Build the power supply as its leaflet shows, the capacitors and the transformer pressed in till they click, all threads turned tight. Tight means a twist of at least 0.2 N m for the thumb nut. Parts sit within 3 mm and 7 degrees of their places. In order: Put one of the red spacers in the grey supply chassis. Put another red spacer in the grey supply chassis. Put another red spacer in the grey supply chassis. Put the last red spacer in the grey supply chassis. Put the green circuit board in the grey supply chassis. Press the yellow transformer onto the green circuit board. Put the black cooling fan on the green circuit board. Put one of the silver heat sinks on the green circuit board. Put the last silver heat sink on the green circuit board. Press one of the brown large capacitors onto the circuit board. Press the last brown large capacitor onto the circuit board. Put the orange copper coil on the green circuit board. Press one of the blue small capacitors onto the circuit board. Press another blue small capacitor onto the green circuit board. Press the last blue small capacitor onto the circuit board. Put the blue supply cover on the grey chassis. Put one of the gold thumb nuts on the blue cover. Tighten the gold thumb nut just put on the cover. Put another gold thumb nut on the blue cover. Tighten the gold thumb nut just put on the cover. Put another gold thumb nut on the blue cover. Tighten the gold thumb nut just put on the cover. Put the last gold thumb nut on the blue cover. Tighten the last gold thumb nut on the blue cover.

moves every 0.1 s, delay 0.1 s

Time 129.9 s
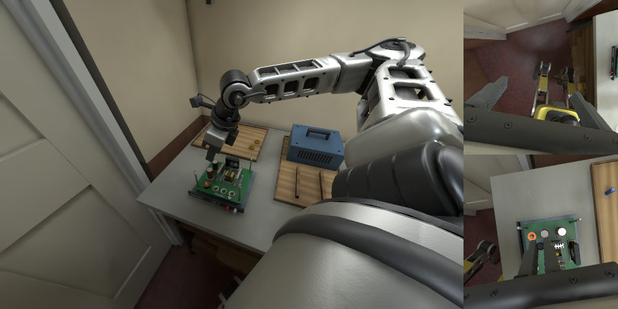C541 R482579334467594509527500596011e572519332 L422523239500600500574500567110e400485173 E458542

R505501481499497500500
R502501492e500497499
hold
hold
hold
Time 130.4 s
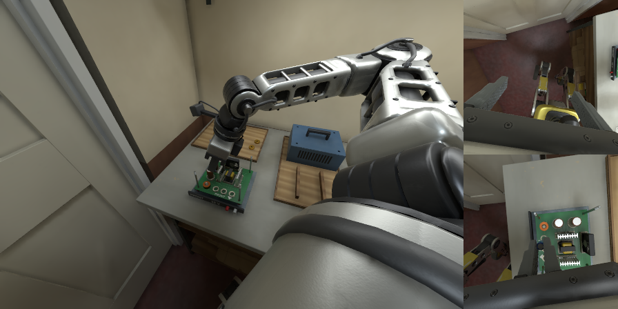C541 R485579324466594508522500597011e574519331 L422523239500600500574500567110e400485173 E458542

R500507501
R500516501
R500527500
R500535500e495513504
R500538500
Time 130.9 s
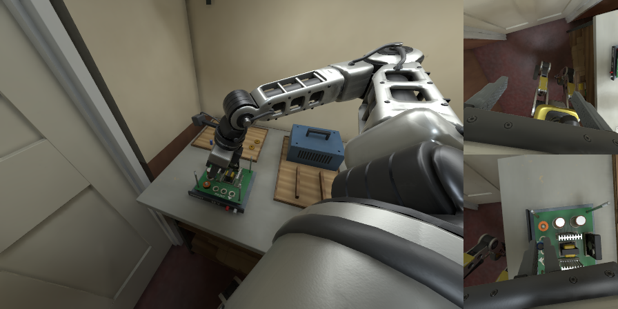C541 R485586324467594507523500597011e573521331 L422523239500600500574500567110e400485173 E458542

R500535500
R500523500e495511503
R500512500e498510501
R501507500
R501506500
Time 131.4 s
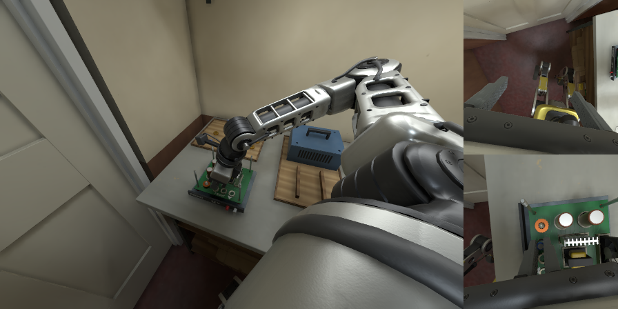C541 R485600324466594508522500597011e571526333 L422522239500600500574500568110e401484173 E458542

R501505500
R501505500500500499500
hold
hold
R500503500500500502500
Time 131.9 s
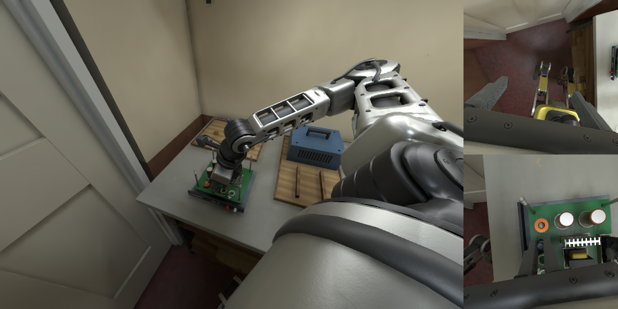C541 R485601324466594508522500597011e571527334 L422522239500600500574500567110e401485173 E458542

R500503500501500504500
hold
R500503500500500501500
R500503500
R499505500
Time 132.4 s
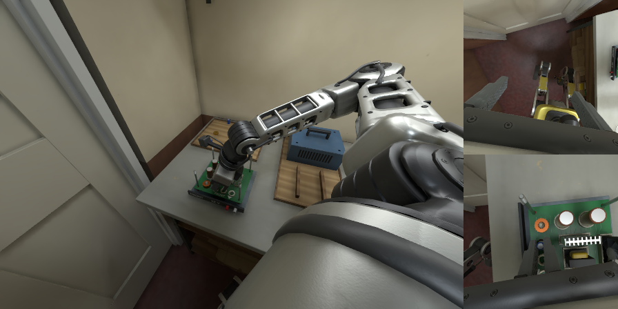C541 R485601324462592509522500597011e573528332 L422522239500600500574500567110e401485173 E458542

R499508500
R498509501
R498511501
R498512501
hold
hold
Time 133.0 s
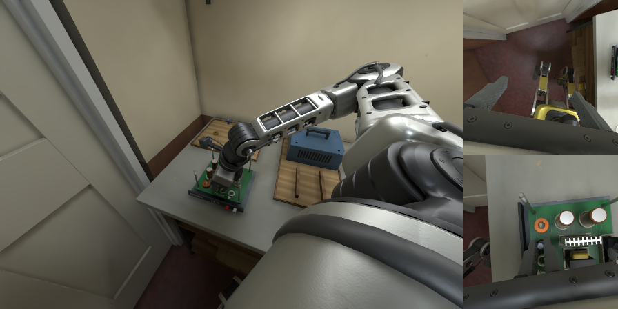C541 R484602325462592509522499598011e572528333 L422522240500600500574500567110e400485173 E458542

R499509501
R499506500
R500503500
R500500500
hold
R500500500500500500510
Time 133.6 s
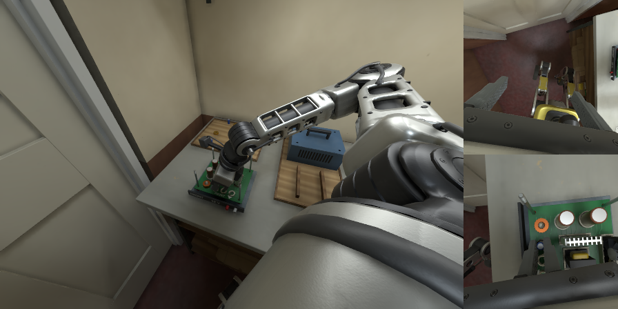C541 R485602324462592509522500598011e573528332 L422522239500600500574500567110e401485173 E458542

R500500500500500500506
hold
hold
R500499500
R500496500
